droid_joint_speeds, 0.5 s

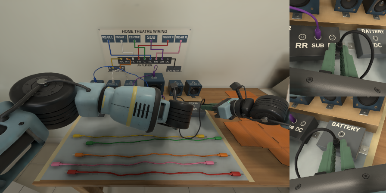R joints 130 71 -106 112 -109 26 21, 610 -293 84, 70 43 -57, 52 -85 0, 11. L joints 131 -4 -105 88 -138 69 95, 605 -139 89, 78 -21 -58, -24 -97 2, 11. Torso joints 314. Base. Head 0 37. Camera 230 0 429, 80 0 -60, 0 -100 0

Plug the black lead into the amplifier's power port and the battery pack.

[-0.07, -0.26, 0.00, -0.28, -0.05, -0.11, 0.08, 1.00, -0.10, -0.04, -0.04, -0.35, -0.08, -0.23, -0.14, 1.00, 0.004, 0.000, 0.000, 0.000, 0.00, 0.00]
